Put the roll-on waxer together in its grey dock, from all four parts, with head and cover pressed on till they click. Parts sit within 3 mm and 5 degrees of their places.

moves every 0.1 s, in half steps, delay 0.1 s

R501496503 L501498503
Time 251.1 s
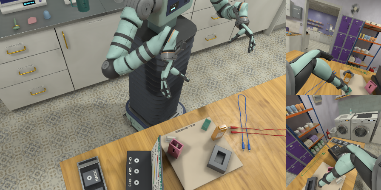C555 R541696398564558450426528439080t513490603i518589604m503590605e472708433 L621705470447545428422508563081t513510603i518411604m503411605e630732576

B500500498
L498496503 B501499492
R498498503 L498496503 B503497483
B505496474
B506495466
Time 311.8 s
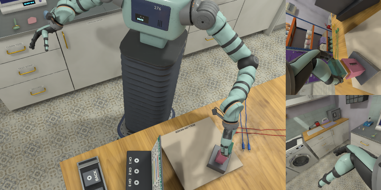C555 R392696451479558422415528544080t513490603i518589604m503590605e397709528 L600754362537593494538490592048t510491604i518431605m504430605e629713449

L507514504
L508518503t507466491
hold
Lt505466491
hold
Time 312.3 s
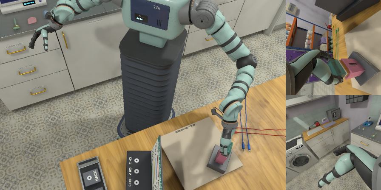C555 R391696451479558421415529544080t513490603i518589604m503590605e397709528 L599755362537593493538491592048t510490604i518430605m503430605e628714450

L509514501
L507512500t504474495i500516499m500509499
L504500500t501491500i500505500m500503500
L502488501t500501500i500499500m500499500
L502488501
L502490501t500502500i500499500m500499500
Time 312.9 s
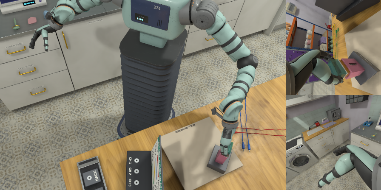C555 R392696451479558422415528544080t513490603i518589604m503590605e397709528 L599754362537593494538491592052t510492604i518428605m503428605e629713449

Lt500502500i500498500m500498500
Lt500506499i500495500m500494500
Lt501510499i500490500m500490500
Lt502513499i500489500m500486500
L500498500t502513499i500489499m500489500
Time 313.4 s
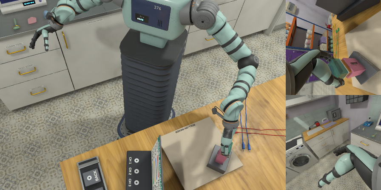C555 R392696451479558421415528544080t513490603i518589604m503590605e397709528 L600753362537593495538490592063t510498604i518422605m503422605e629713449

Lt502508499i500493499m500493500
L499498502
Lt501501500
hold
hold
hold
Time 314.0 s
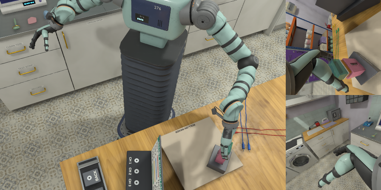C555 R392696451479558421415528544080t513490603i518589604m503590605e397709528 L599753362537593495538490592081t513511603i518411604m503411605e628713449

hold
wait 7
L501484503
L500468504
L496450517e511486502
L496434533
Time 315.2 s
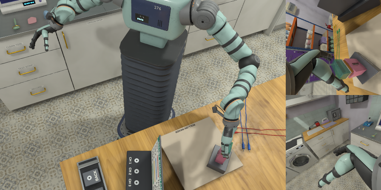C555 R392696451479558422415528544080t513490603i518589604m503590605e397709528 L599749362537593495538490592081t513511603i518411604m503410605e629712449

L492434550
L488442559
L488456556
L490472548
L494488532
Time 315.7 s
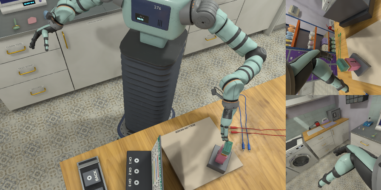C555 R392696451479558421415528544080t513490603i518589604m503590605e397709528 L596735376537593494538491592081t513511603i518411604m503410605e636706453

L498500518
hold
hold
hold
hold
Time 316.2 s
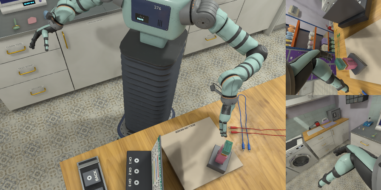C555 R392696451479558421415528544080t513490603i518589604m503590605e397709528 L596735379537593495538490592081t513511603i518411604m503410605e637705456

hold
hold
hold
hold
hold
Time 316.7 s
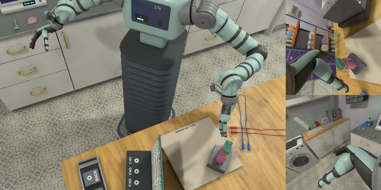C555 R392696451479558421415528544080t513490603i518589604m503590605e397709528 L596735379537593495538490592081t513511603i518411604m503410605e637705456

hold
hold
hold
hold
hold
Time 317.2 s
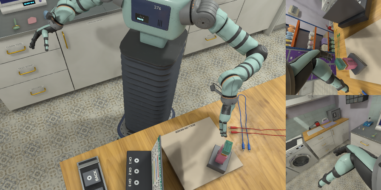C555 R392696451479558421415528544080t513490603i518589604m503590605e397709528 L596735379537593495538490592081t513511603i518411604m503410605e637705456

done
